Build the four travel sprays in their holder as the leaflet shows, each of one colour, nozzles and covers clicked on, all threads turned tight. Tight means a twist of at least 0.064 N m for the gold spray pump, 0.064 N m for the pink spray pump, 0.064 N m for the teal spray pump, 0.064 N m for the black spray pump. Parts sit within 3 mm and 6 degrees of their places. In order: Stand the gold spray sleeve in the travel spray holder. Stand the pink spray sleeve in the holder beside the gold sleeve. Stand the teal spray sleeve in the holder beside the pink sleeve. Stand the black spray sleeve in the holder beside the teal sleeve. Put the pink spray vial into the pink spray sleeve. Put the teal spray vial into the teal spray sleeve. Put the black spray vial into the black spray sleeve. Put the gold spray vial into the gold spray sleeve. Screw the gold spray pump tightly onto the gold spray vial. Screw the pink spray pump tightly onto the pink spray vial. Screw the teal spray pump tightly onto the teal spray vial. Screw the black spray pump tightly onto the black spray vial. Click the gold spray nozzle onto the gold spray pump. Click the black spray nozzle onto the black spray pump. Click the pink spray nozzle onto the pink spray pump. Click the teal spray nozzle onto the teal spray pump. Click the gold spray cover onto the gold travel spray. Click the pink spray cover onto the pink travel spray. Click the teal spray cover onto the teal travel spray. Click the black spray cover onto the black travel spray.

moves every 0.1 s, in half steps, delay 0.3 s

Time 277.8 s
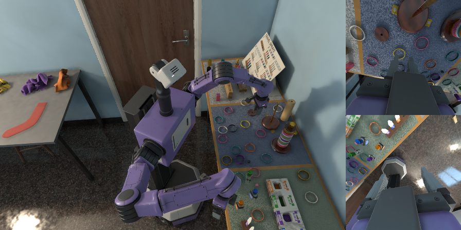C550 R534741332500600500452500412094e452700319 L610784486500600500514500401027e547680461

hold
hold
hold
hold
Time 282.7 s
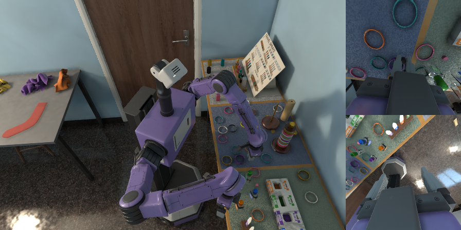C550 R536741332500600500454500411094e454700318 L590799417500600500502500400014e545683454

L518430659
L518462668
L518486672
L519498670
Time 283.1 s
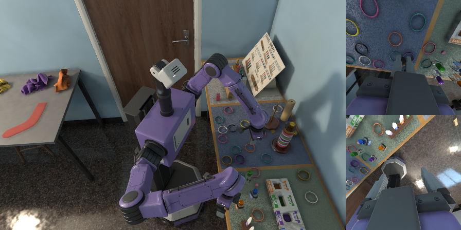C550 R536741332500600500454500411094e454700318 L592780437501600499502499400014e538671472

L519502670
L519502670
L518502672e494498564
L518502672e495500542
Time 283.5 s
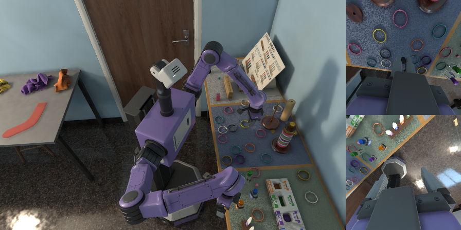C550 R536741332500600500454500411094e454700318 L595778461500600499501499400014e537668484

L518502672e501502529
L519500670e509506533
L520500673e519510529
L520502673e531516519
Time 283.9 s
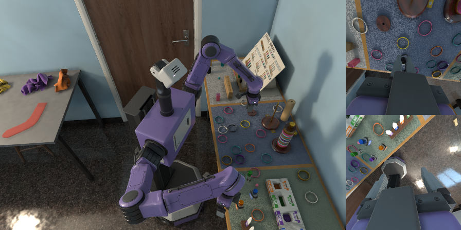C550 R536741333500600500454500411094e454700318 L598779489500600499501499400014e536668496

L519502675e546522506
L520502673e556528502
L520500673e568536506
L520500673e572544516
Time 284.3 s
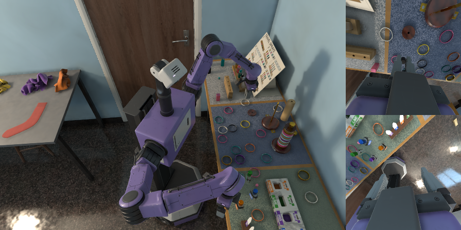C550 R536741333500600500454500411094e454700318 L601779517500600499502499400014e538669502

L519498675e564550543
L519500675e550556572
L520502673e535562594
L518510668e530570600
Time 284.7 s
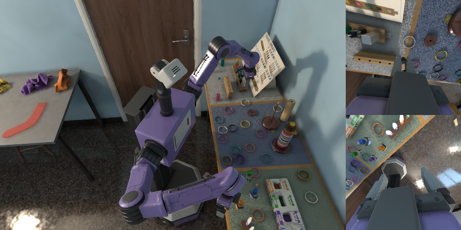C550 R536741332500600500454500411094e454700318 L605779548500600499502499400014e551677505

L515530646
L511548616
L505554573
L503544539
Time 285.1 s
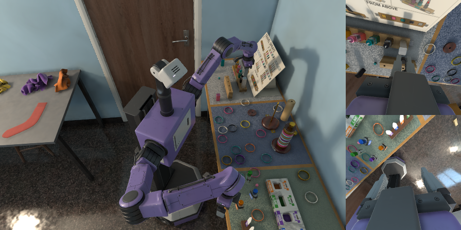C550 R536741333500600500454500411094e454700318 L608779572500600499502499400014e555685517

L500528513
L501514503
L500508500
hold
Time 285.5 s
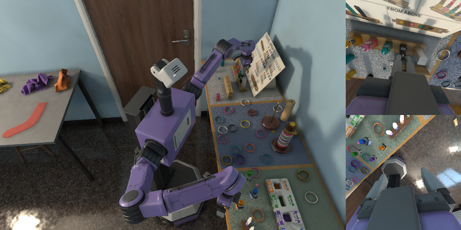C550 R536741333500600500454500411094e454700318 L609788584500600499502499400014e559695528

hold
hold
hold
L500504500
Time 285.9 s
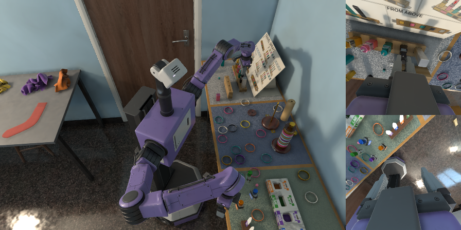C550 R536741333500600500454500411094e454700318 L609789584500600500502500400014e559696528

L500510500
L502516501
L501518503
L499516502
L499512502
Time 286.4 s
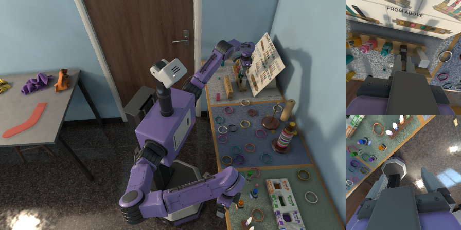C550 R536741332500600500454500411094e454700318 L609790584500600500502500400014e559697529

L498514499
L498516499
L500516500
L502518501
